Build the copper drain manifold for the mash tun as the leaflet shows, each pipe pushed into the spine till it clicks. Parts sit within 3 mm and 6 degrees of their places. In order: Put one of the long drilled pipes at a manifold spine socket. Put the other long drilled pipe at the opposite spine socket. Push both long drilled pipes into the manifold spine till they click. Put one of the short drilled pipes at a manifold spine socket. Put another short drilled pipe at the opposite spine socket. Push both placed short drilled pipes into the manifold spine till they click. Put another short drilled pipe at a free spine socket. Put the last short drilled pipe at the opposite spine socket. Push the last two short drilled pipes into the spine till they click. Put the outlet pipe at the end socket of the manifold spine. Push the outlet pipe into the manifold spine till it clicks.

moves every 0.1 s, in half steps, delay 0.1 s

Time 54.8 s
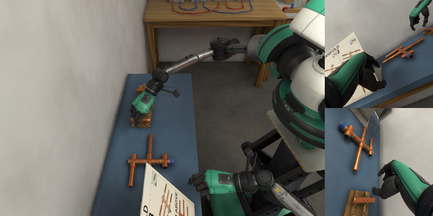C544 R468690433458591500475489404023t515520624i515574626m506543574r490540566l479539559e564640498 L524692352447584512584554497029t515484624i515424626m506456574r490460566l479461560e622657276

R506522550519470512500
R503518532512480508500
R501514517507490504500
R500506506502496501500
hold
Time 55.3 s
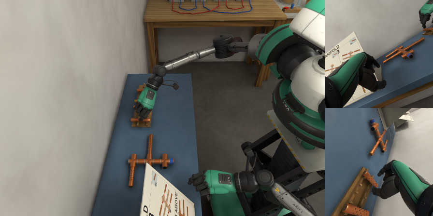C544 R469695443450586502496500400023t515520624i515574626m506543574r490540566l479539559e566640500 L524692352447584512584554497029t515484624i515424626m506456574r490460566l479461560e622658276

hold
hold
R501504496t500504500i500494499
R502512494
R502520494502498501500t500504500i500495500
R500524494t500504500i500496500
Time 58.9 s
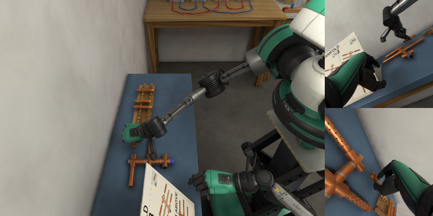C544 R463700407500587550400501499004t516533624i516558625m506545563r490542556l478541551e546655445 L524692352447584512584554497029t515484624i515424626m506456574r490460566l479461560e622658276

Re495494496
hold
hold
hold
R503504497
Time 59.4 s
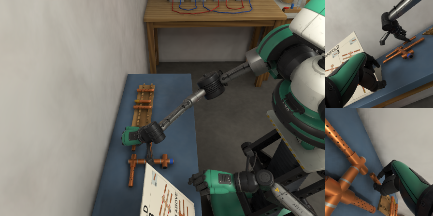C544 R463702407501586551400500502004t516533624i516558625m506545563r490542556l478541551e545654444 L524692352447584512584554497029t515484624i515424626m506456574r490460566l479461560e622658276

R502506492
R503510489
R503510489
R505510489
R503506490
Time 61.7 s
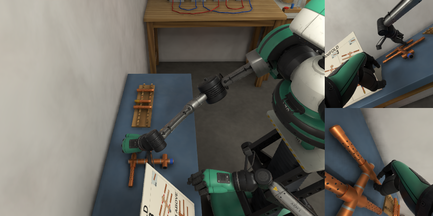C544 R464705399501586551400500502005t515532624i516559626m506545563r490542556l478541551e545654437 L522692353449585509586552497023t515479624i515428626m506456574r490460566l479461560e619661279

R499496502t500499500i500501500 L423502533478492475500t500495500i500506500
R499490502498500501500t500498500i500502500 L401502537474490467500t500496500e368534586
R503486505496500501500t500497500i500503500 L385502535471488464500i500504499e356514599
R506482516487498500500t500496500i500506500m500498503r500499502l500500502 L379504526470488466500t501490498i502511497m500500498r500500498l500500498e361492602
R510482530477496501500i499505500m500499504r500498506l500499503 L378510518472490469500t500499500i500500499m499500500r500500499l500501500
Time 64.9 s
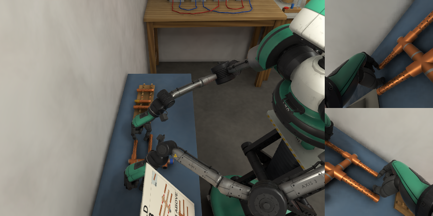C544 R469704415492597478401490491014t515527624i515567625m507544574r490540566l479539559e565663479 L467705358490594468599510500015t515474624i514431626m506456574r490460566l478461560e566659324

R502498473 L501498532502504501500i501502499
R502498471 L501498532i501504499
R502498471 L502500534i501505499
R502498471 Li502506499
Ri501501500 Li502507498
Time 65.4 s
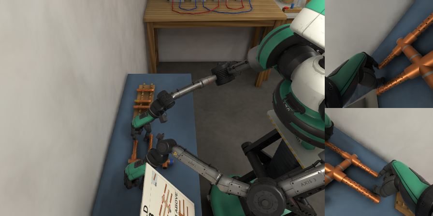C544 R468704415492597479401490493013t515527624i515566625m507544574r490540566l479539559e564664478 L467705358490594467599511502016t515474624i514429626m506456574r490460566l478461560e566658325

Ri501502500 Li502508498
Li502509498
R504498474t500497500i501505500 L502500530t500504500i502505499
R504498487496496501500t500494500i501510500 L502500515502504501500i502504499
R502498501498498499500i501511501 L501500498502502501500e499496489
R500500508i502510501 L500498492i502503499
R499500510498496501500t499496500 L501498490501506498500i502502499
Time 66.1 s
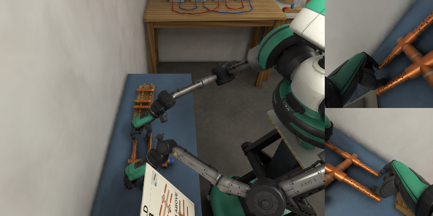C544 R469704415492597479401490493021t516523624i515573625m507544574r490540566l479539559e565663479 L467705358490594468599511502018t515477625i515432625m506457574r490460566l478461560e566658323

R501496511498496501500 L502494488501506498500i501500500
R503490511t499496500i500501500 L501482490500506500500i500499500
R502478513498504499500i499496500 L506470495i499496501
R503466518498512499500t499498501 L514462502
R502456530496524501500t500500501i499496500 L533458510502500501500i499497501
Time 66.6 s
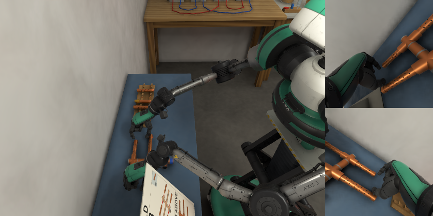C544 R469700418491597477401489494026t515519624i516576626m506544574r490540566l479539559e566662482 L468701356489594469599511498019t515478624i516431625m506457574r490460566l478461560e567658319

R501452544496536501500t500501500 L554460516504500501500
R504456562496546501500t500502500 L580468518507502506500
R505464581494556500500i500499500 L603478512511504512500e560534439
R505476595494560500500 L618486502517506520500e585536419
R504486604494560500500 L625490494524508526500e609532407
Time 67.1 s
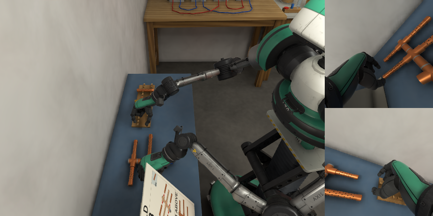C544 R469690435482596477406490533024t515520625i515574626m506544574r490540566l479539559e571662486 L487693360482595476598518497020t515478624i515429626m506457574r490460566l478461560e580665305

R505494610496560501500 L627494482528510531500e630518399
R503498614496560501500 L623496472531512534500e644494395
R503500616494560500500 L610500468530512532500e641472405
R503502616494562500500 L593504469527510529500e623456424
R502502613494562498500 L566504474521508521500e589456445
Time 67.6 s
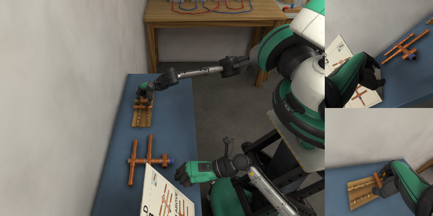C544 R470688464470594485438493578023t515520625i515573626m506544574r490540566l479539559e575662489 L517691355453588503588547496020t515478624i515429626m506457574r490460566l478461560e615662281

R503506609496560499500 L541506481513506512500
R501512602496560499500 L517504491507504506500
R500518592496558501500e481496488 L505502497
R502522571496550501500
R501522552498538499500
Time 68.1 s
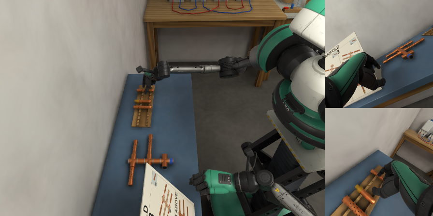C544 R470692491466594497486498599023t515520625i515573626m506544574r490540566l479539559e572662487 L524692352446583513584554497020t515478624i515429626m506457574r490460566l478461560e622657276

R502518530498524499500 L502500501
R500512515500514500500
R500506506500506500500
hold
hold
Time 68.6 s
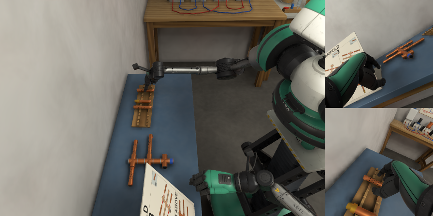C544 R470695498466594501503500600023t515520625i515573626m506544574r490540566l479539559e570662485 L524692352447584513584554497020t515478624i515429626m506457574r490460566l478461560e622657276

hold
R501506502t500506500i500495500
R501512504
R502518507t500506500i500495500
R503522505500502500500t500505500i500495500
R503524505t500505500i500495500
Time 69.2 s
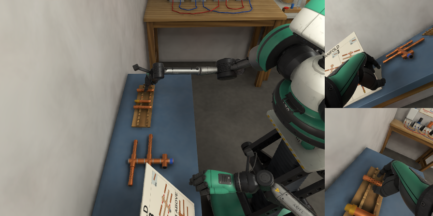C544 R471698499466594501503500600014t515527625i515568626m506544574r490540566l479539559e570663485 L524692352447584513584554497020t515478624i515429626m506457574r490460566l478461560e622657276

R501520504t500505500i500494500
R501512502t500506500i500494500
Rt500506500i500494500
Rt500500499i501494500
R500500500t500504499i501496499
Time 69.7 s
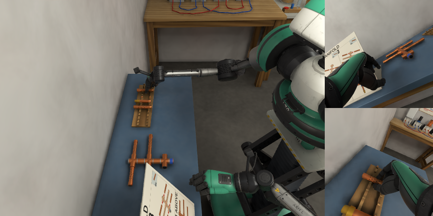C544 R471702499466594501504500600005t515533625i515561626m506544574r490540566l479539559e571663484 L524692352446584513584554497020t515478624i515429626m506457574r490460566l478461560e622657276

Rt501510497i502491497m500500498r500500499l500500499
Rt501517495i502488495m500500497r500500497l500500497
R500498500t501517495i502486495m500500497l501500497
R500494500t501517495m500500497r500500497
R500488500m500500497r500500497l501501498
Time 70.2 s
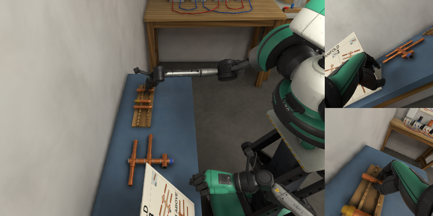C544 R471702499466594501504500600003t515534625i516559626m507544571r490540563l479539556e571663484 L524692352447584513584554497020t515478624i515429626m506457574r490460566l478461560e622657276

R501480496500498500500m500500497l500500498
R503470482500490500500t502515495m500500497r500500497l500500498
R507462464502482501500m500500497r500500497l500500498
R512460439501474502500
R516466417501468502500m500500497r500501498l500501498e523502515
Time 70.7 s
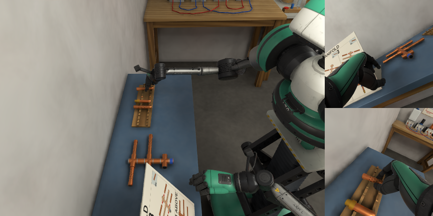C544 R472695494465594499495499600003t515534625i516559626m507544567r491540559l479540553e573663486 L524692352447584513584554497020t515478624i515429626m506457574r490460566l478461560e622657276

R520476399501462502500
R521486387504460501500
R522496379504460501500i502485494m500501498r499501499l500501499
R522498379501462502500e507512490
R522500379501462502500e502510488
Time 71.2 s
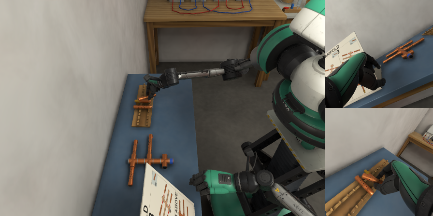C544 R477690465465593490461496592003t515534625i516559625m507545563r490541557l478541551e577666486 L524692352447584513584554497020t515478624i515429626m506457574r490460566l478461560e622657276

R521500381501462502500r500501499e496512484
R521500381501462502500e494514479
R522500379501464502500e491512474
R522498379501464502500e488512469
R524498380501462502500e485512466
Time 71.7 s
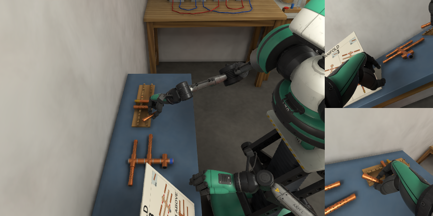C544 R483690433468593480433492574003t515534625i516559625m507545563r490542556l478542551e575669480 L524692352446584513584554497020t515478624i515429626m506457574r490460566l478461560e622657276

R523500382502462501500e484512464
R521500381501462502500e480510461
R522500379501462502500e479508458
R523500382501462502500e478508454
R520502383501462502500e479506452
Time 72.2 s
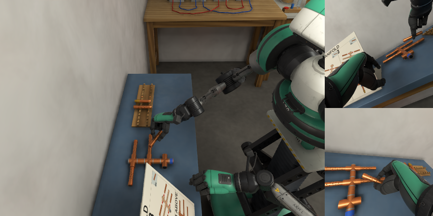C544 R489690400475593472412490546003t515534625i516559625m507545563r490542556l478542551e569672469 L524692352447584513584554497020t515478624i515429626m506457574r490460566l478461560e622657276

R520510385503462503500e479504452
R520522393503460503500e483502459
R519534403501462502500e489502467
R514542425499466502500
R510542447499474502500
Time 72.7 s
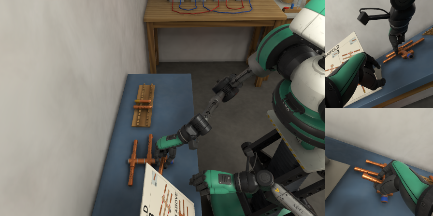C544 R494696371483593467402487513003t515534625i516559625m507545563r490542556l478542551e565673458 L524692352447584513584554497020t515478624i515429626m506457574r490460566l478461560e622657276

R505534470500484500500
R502522488500492500500t503516495i502486495r500501500
R501510498
hold
hold
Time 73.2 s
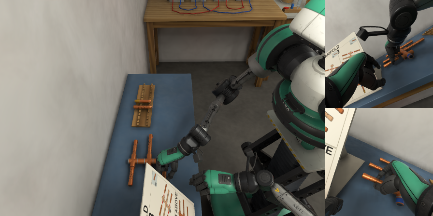C544 R495702365486593466401486502003t515534625i516559625m507545563r490543556l478542551e566673457 L524692352447584513584554497020t515478624i515429626m506457574r490460566l478461560e622657276

hold
R500500500
R499500502
R501502504
R502504509498498499500
R500506513496498501500
R500506513494498500500
